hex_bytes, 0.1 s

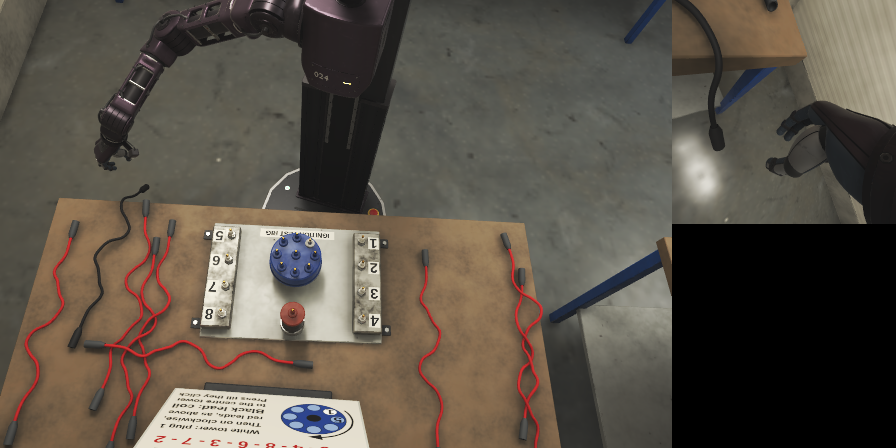R -509 1247 782, 17 95 26, -89 26 -38, 34, tips 13 16 105, 20 63 106, 5 63 105, -8 34 55, -18 32 50. Base. Camera 2069, 7 90 44, 100 -8 0

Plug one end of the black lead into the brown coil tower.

8398258418867917C896B800800800800800800800800800800800800800800800800800800
